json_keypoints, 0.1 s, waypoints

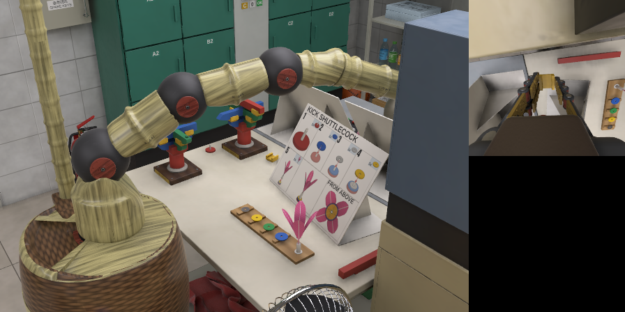R 841 -167 179, 1 0 -100, -100 -2 -1, 33. Base. Camera -177 -1082 983, 40 79 -47, 88 -47 -3
{"arm": {"points": [840.6, -167.2, 299.4, 867.8, -166.6, 179.5, 814.8, -168.0, 179.2]}, "base": [0.0, 0.0, 0.000]}

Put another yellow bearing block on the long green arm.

{"arm": {"points": [830.0, -150.5, 398.3, 852.4, -149.2, 278.3, 807.3, -150.1, 278.3]}, "base": [0.6, -0.5, 0.000]}
